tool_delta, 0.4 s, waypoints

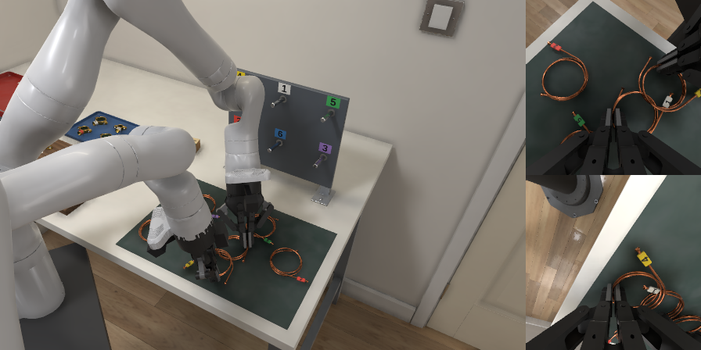R -70 660 512, 22 97 2, -8 0 100, 3. L -5 659 610, 8 90 -43, -98 -1 -21, 3. Camera 687, 3 62 78, 100 -5 0

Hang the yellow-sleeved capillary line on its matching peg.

R489504500494494451498 L500500500500500500497
